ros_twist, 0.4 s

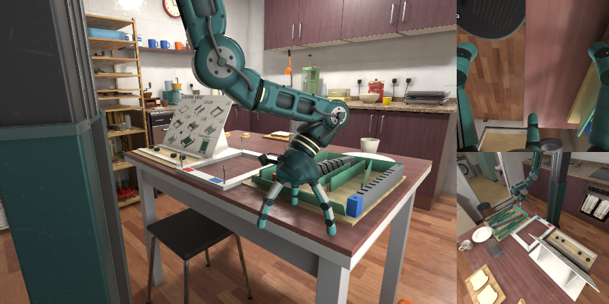R 324 -31 18, -1 0 -100, 100 0 -1, 148, tips 0 -84 152, 73 42 152, -73 42 153. Base. Camera 24 -497 322, 28 92 -26, 95 -30 -2

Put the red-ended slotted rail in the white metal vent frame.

twist: {linear: {x: 0.000, y: 0.000, z: 0.000}, angular: {x: 0.00, y: 0.00, z: 0.00}}
gripper: {position: 0.148}
thumb: {thumb_x: 0.000, thumb_y: 0.000, thumb_z: 0.000}
index: {index_x: -0.003, index_y: 0.001, index_z: 0.001}
middle: {middle_x: 0.000, middle_y: 0.000, middle_z: 0.000}
cmd_vel: {linear: {x: 0.012, y: 0.000}, angular: {z: 0.071}}
